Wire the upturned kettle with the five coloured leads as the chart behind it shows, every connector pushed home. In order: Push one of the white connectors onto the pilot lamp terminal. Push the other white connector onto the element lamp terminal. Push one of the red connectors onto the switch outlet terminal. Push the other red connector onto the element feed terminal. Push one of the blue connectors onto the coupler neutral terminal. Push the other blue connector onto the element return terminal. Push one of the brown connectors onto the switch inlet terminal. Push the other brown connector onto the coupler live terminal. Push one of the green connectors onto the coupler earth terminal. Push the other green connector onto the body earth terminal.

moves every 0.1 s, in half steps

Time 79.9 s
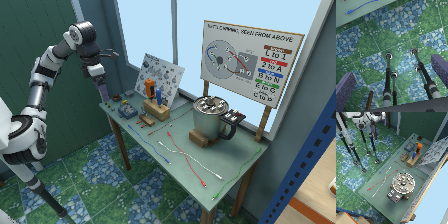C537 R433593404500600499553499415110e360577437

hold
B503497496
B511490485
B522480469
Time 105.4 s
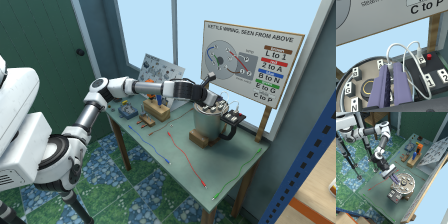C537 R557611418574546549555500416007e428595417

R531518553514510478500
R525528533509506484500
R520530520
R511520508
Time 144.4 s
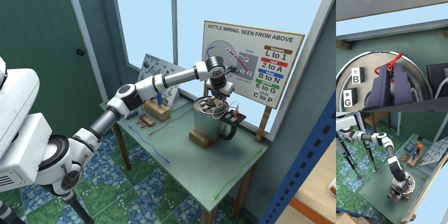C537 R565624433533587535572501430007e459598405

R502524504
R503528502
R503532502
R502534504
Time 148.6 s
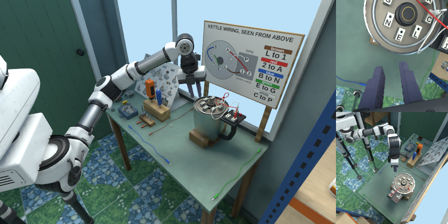C537 R528610416523597500595478478022e434592414

R427556471470474500500e409524525
R427558474470474500500
R430560473470474500500
R432564474470474503500
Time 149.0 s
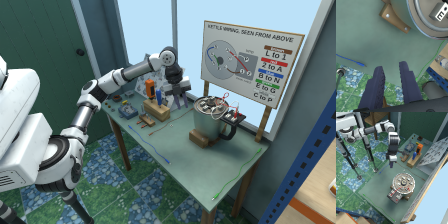C537 R513621411524596485597476501022e416600419

R435564474470474503500
R436564475472474501500
R441562476472474501500
R445562477472474501500
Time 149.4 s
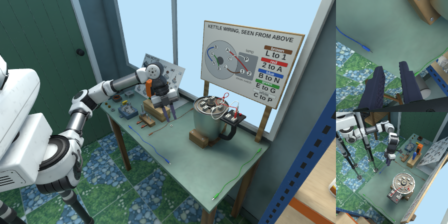C537 R500633405527592471595479524022e400613420

R448562476472474501500
R454562478472474501500
R458560479472474501500
R467560478472474501500
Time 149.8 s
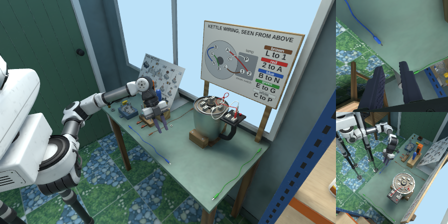C537 R491646401533585459589487544022e386626417

R474558478473474500500
R482552481474476501500
R488546483477480501500
R496540485482484501500e476534482
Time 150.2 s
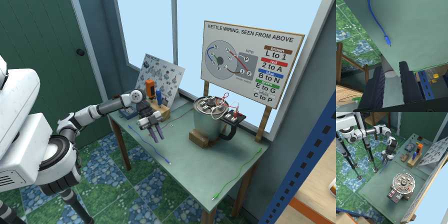C537 R487657397541576450580497560022e377639412

R502534487487488500500
R503522492
hold
R500502500500500500500
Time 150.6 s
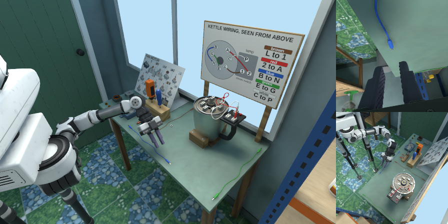C537 R487662395544573448576501565022e375642411

hold
hold
R507510490
R519524477502498501500
R527542467
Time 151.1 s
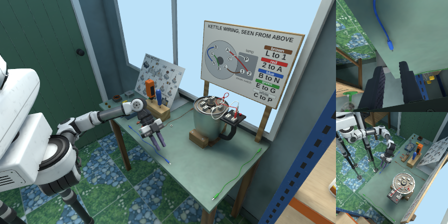C537 R489665392544574449576501565022e376643411

R528554469503498500500
R523558472
R518552479
R512542487
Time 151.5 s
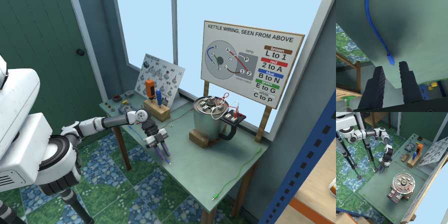C537 R494676386544574449575500566022e379648410

R509532492
R504520495
hold
R500502500
R500502500500500500478
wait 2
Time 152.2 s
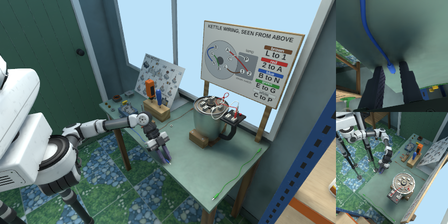C537 R495679386544574449575500566022e379650410

hold
hold
hold
hold
hold
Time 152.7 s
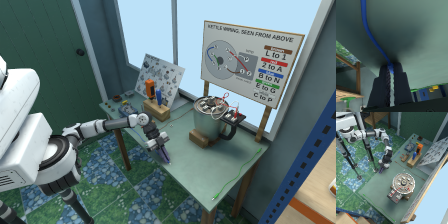C537 R494679385544574449576500566007e379650410

R503480500506504499500
R507456498512510497500
R516432489519518494500
R523420479525522493500
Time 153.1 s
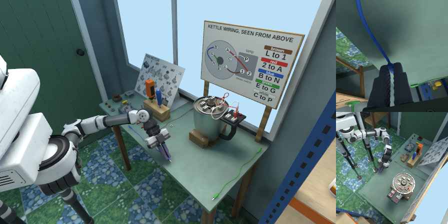C537 R496672385543577452580493560007e382645413

R532414474529526491500
R536412472530526490500
R537414473530526490500
R535418476529526491500
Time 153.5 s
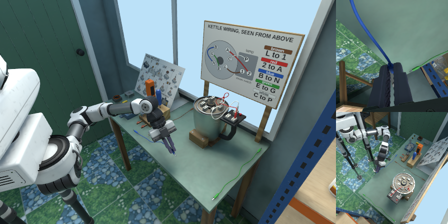C537 R503654379540584462588477542007e394630419

R532424481529526491500
R530426487529526491500
R525432493529526491500
R522436501529526491500
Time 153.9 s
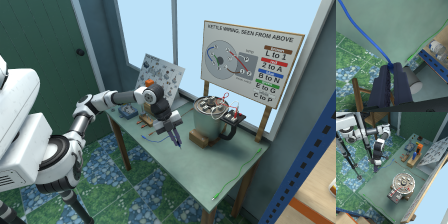C537 R508640377539588471592467522007e405616421

R517444508530526490500
R514448515530526490500
R508454523530526493500
R506460529530526493500
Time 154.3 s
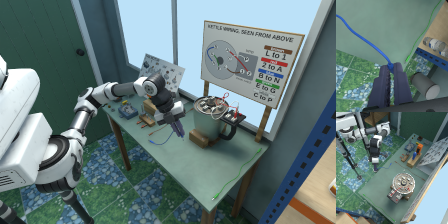C537 R512628379540590484591458494007e410607420

R501466536529526491500
R499470542529526491500
R497476550529526491500
R499480554529526491500
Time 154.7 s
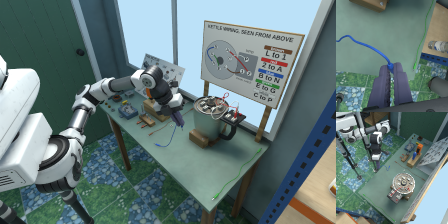C537 R512621388544590495585457468007e408604420

R500486560530526490500
R502488561532526491500
R504492565530526493500
R510494567530526493500
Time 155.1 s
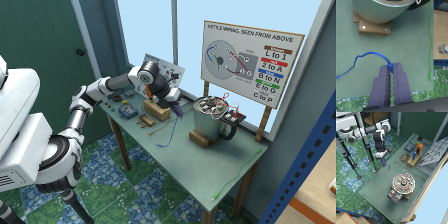C537 R512619400549587505574461444007e404606420

R522498568529526491500
R531500565530524490500
R541500558530524490500
R548500553532526491500
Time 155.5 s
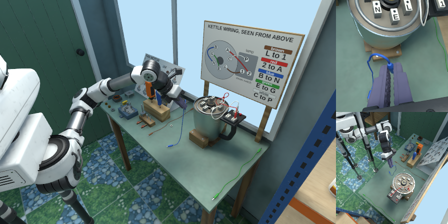C537 R518619414557581513560471425007e404609420

R553500547530526493500
R552500544530526490500
R552500541530526490500
R552500544529526491500
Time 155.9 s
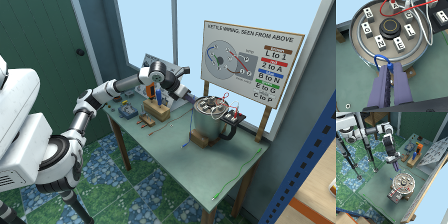C537 R527619422563575518545483412007e408611421

R551500543526524492500
R547502540523520492500
R542500534516514495500
R534500528510508497500
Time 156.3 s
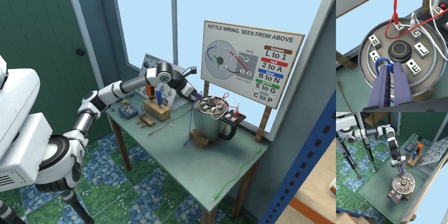C537 R538619431570568520529499404007e413613421

R520500517504502498500
R507500508
hold
hold
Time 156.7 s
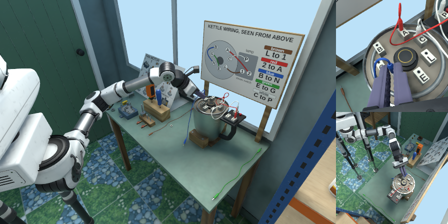C537 R541619433571567521528500404007e415613421

hold
hold
hold
hold
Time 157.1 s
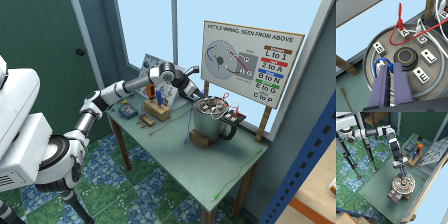C537 R541619433571567521528500404007e415613421

hold
hold
hold
hold
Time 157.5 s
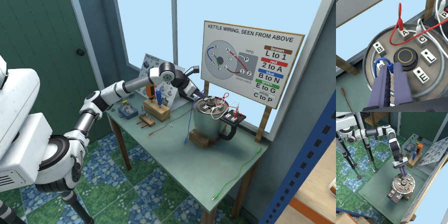C537 R541619433571567521528500404007e415613421

R501504498501500498500
R502506497502500497500
R502508497
R501508498
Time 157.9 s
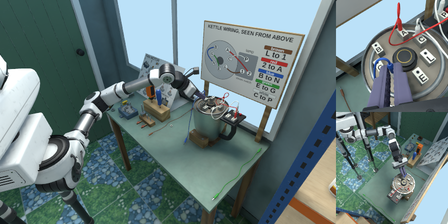C537 R541620433572566521528501404007e415614421

R500510500
R500510500
R500510500
R500510500
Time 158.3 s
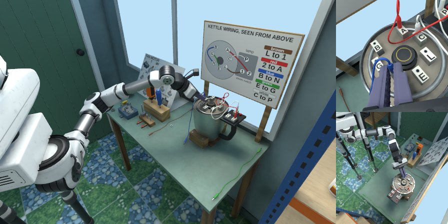C537 R541622433572566521528501404007e414615421

R500512500
R500516500
R502520501
R502524501
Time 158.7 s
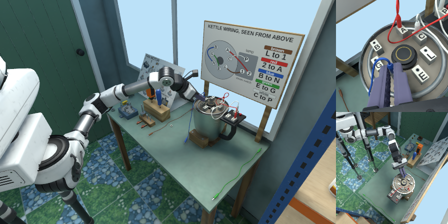C537 R541622433573564522528501404007e413616421

R502528501
R502526501
R502532501
R502536501
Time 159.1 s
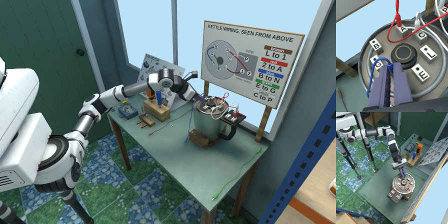C537 R541623433574563522528501404007e413618421

R503540502
R504544501
R504548501
R503506502500500500500
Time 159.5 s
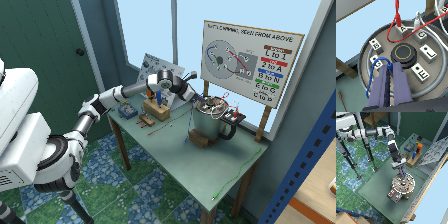C537 R541624433575562523528501404007e412619421

R503506502499500502500
hold
hold
hold
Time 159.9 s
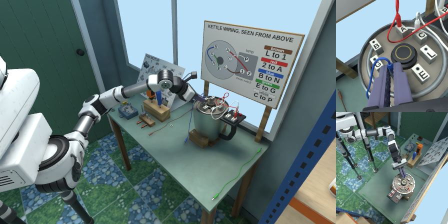C537 R541624433575562522528501404007e412618421

hold
R503506502
R503508502
R503514502
R503518502
R503524502
R503528502
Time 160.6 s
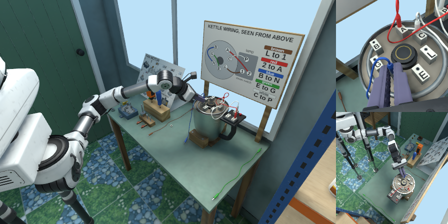C537 R541624433576561523528501404007e412619421

R503534502
R503538502
R503544502
R503548502
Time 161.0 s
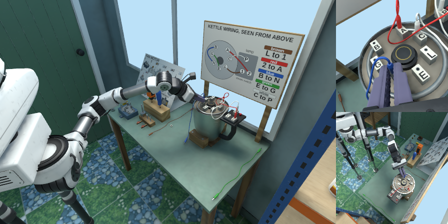C537 R541624433578559523528501404007e411620421

R503552502
R503558502
R503562502
R505506504499500502500
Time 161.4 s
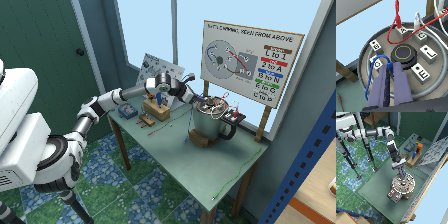C537 R541625433579557523528501404007e410622421

hold
hold
hold
hold
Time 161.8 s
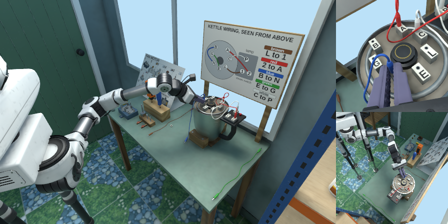C537 R541625433578558523528501404007e410621421

hold
R500500500500500500500
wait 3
R500500500500500500512
hold
hold
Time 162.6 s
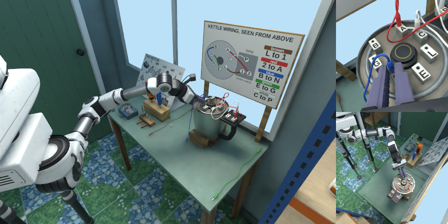C537 R541625433578559523528501404017e410621421

hold
R500500500500500500503
R490488497501500498500
R475470494502500497500
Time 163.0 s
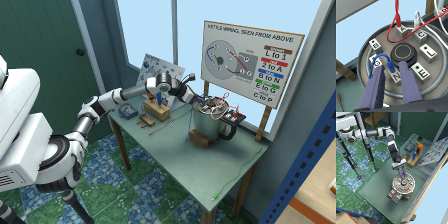C537 R541625433578558523528501404022e410621421

R457452488500498500500
R442444481494494505500
R431450479486488512500
R429460478481482518500
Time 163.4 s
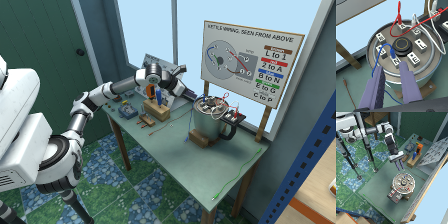C537 R530614429575561524532498405022e402614421

R437478481477480521500
R449500485476480522500
R462524491475478521500
R473540493476478522500
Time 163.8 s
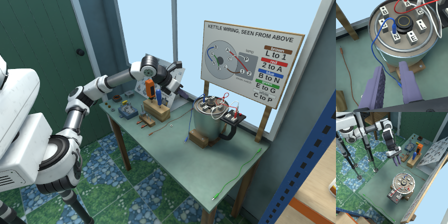C537 R518614426560577522548487413022e400606419

R482558497476480522500
R490572500476480522500
R498584503475478521500
R504594505477478521500e532528507
